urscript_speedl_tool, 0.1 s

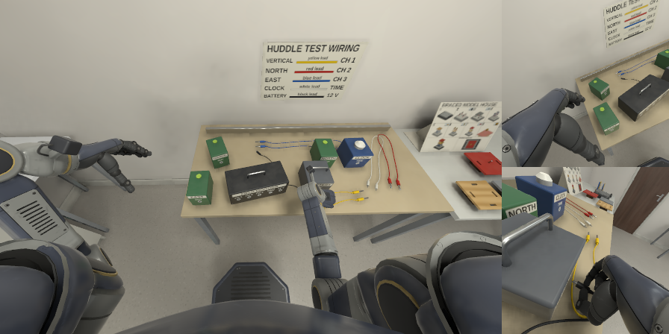R 324 732 346, 1 96 29, 100 -1 -1, 1, tips 20 35 106, 19 55 108, 6 45 63, -10 43 55, -22 42 50. L -307 376 262, 34 94 1, 1 0 -100, 96, tips 15 12 123, 21 -106 124, 4 -106 125, -13 -107 122, -28 -104 102. Base. Camera 766, 0 81 58, 100 0 0

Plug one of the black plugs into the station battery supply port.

speedl(in_tool([0.014, 0.000, 0.000, 0.11, -0.02, -0.37]), a=5) # right
rq_move(255) # right
set_thumb([0.000, 0.000, 0.000]) # right
set_index([0.000, 0.000, 0.000]) # right
set_middle([0.000, 0.000, 0.000]) # right
set_ring([0.000, 0.000, 0.000]) # right
set_little([0.000, 0.000, 0.000]) # right
speedl(in_tool([0.000, 0.000, 0.000, 0.00, 0.00, 0.00]), a=5) # left
rq_move(0) # left
set_thumb([0.000, 0.000, 0.000]) # left
set_index([0.000, 0.000, 0.000]) # left
set_middle([0.000, 0.000, 0.000]) # left
set_ring([0.000, 0.000, 0.000]) # left
set_little([0.000, 0.000, 0.000]) # left
set_base([0.000, 0.000, 0.00])
